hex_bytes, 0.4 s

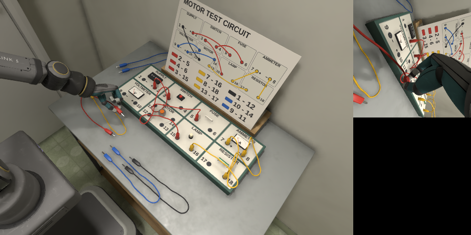R -173 643 445, 35 87 -35, 71 -1 70, 2, tips 12 28 104, 13 47 106, 5 37 56. Base. Camera 744, 4 84 54, 100 -4 0

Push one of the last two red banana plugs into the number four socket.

6B8A648378CDC0AADEFFF7FC7D08177F683181A80180E7DB800800800
